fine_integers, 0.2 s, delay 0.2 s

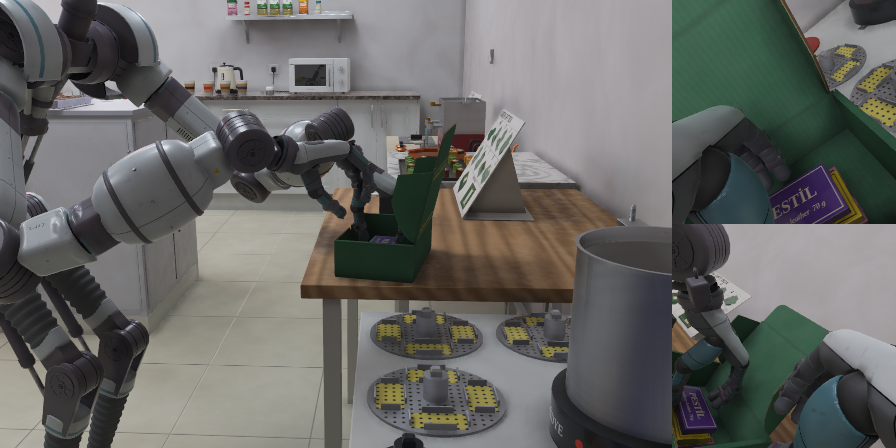R 787 -144 225, 35 39 -85, 57 63 52, 31, tips 21 32 153, 30 84 155, 6 84 155. L 809 41 111, 3 -1 -100, -100 2 -3, 57, tips 21 -20 153, 30 -97 154, 6 -97 154. Base. Camera 1109 -1326 492, -27 93 -25, 96 28 -1
78699,-14405,22520,10299,26580,7566,3149,2102,3222,15343,2974,8407,15473,578,8414,15454,80950,4072,11147,-21895,22264,-451,5704,2118,-1952,15270,2964,-9695,15440,575,-9698,15363,0,0,0

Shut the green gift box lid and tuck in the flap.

78645,-12665,22961,11106,26422,7272,3199,2118,3124,15346,2971,8421,15472,583,8399,15451,76958,6709,17488,-21858,22300,-435,7451,2118,-1052,15270,2964,-10495,15440,575,-10598,15363,14,-13,1
